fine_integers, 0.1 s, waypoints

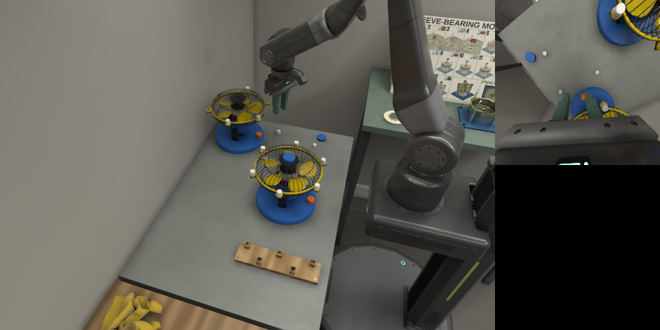R 503 -181 184, 0 0 -100, 45 89 0, 28. Base. Camera 287 779 862, 24 -68 -69, -95 -31 -2
50332,-18066,18365,7191,30543,66,2820,0,0,0

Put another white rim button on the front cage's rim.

47792,-19070,16883,6635,30686,48,2820,27,0,3
